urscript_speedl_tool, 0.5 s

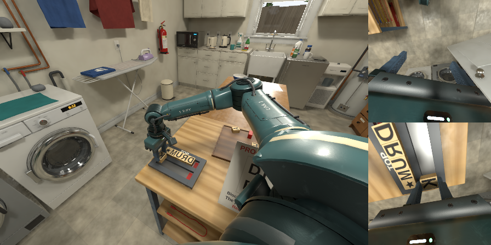R -102 468 405, 0 100 0, -49 0 -87, 39. L -458 144 52, 0 100 0, -77 0 -64, 110. Base. Head -40 36. Camera 532, 0 59 81, 100 0 0

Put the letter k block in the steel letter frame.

speedl(in_tool([-0.004, -0.002, 0.011, 0.00, 0.00, 0.00]), a=5) # right
rq_move(255) # right
speedl(in_tool([0.000, 0.000, 0.000, 0.00, 0.00, 0.00]), a=5) # left
rq_move(0) # left
set_base([0.000, 0.000, 0.000])
set_head([0.00, 0.00])
